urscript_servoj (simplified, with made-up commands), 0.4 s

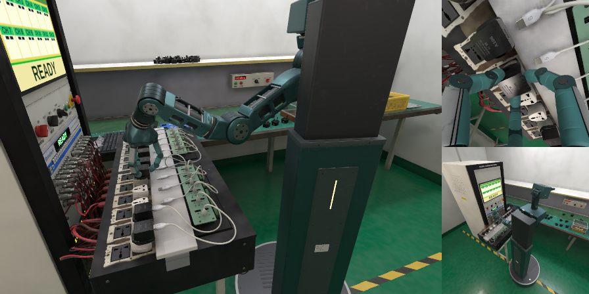R joints -111 54 70 -38 -98 -127, -65 565 180, -1 9 -100, -71 -71 -6, 35, tips 0 -27 151, 20 12 151, -23 13 152. Torso joints 590. Base. Camera -722 354 540, 91 -5 -41, -6 -100 -2
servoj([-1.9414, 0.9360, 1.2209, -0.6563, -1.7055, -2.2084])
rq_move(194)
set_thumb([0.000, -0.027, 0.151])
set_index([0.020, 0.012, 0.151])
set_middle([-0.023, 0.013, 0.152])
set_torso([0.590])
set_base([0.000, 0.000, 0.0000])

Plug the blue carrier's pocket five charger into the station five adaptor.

servoj([-1.9418, 0.9252, 1.1855, -0.6539, -1.6789, -2.1869])
rq_move(220)
set_thumb([-0.001, 0.002, 0.136])
set_index([-0.003, -0.001, 0.138])
set_middle([0.008, -0.015, 0.128])
set_base([0.000, 0.000, -0.0002])
